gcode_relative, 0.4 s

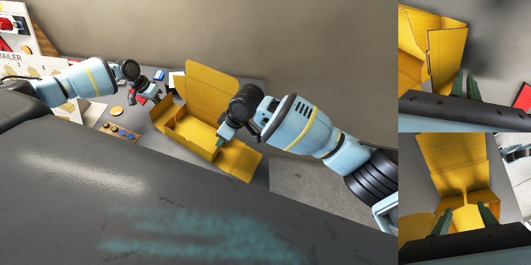R 439 55 79, 5 18 -98, -97 23 0, 59. L 528 361 41, 16 -40 -90, 22 90 -37, 11. Base. Head 21 56. Camera 109 26 586, 52 20 -83, 35 -94 0

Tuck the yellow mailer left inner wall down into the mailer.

T1 G91 G1 X0.0 Y0.0 Z0.0 A0.0 B0.0 C0.0 S60.6
T2 G91 G1 X-6.2 Y-18.5 Z13.0 A-20.6 B-1.2 C4.8 S57.8
